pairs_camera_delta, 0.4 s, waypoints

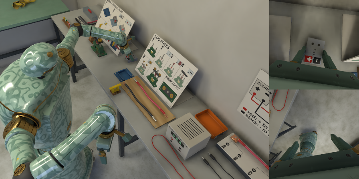R -108 235 918, -3 68 73, -15 72 -68, 110. L -28 -246 1724, 35 52 78, 38 68 -62, 55. Base. Camera 1112, 3 -68 -73

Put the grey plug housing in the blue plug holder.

R: position x=+0 y=+0 z=+0 | L: position x=-1 y=-2 z=-4 rotation rx=+0.0 ry=+0.0 rz=+0.0 grip=-10 | base forward=+0 left=+0 turn_left=+0.0
